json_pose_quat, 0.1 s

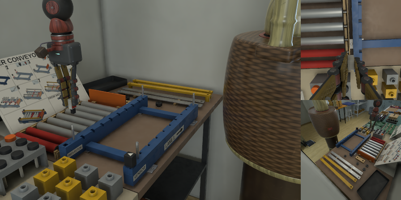R 474 478 181, 1 -1 -100, -92 -39 0, 13. Base. Camera -318 766 487, 74 -56 -36, -61 -79 -2
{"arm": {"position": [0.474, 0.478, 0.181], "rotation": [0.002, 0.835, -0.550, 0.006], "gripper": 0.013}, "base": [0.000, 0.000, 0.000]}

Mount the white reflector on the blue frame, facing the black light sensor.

{"arm": {"position": [0.442, 0.515, 0.171], "rotation": [0.001, 0.835, -0.550, 0.002], "gripper": 0.000}}
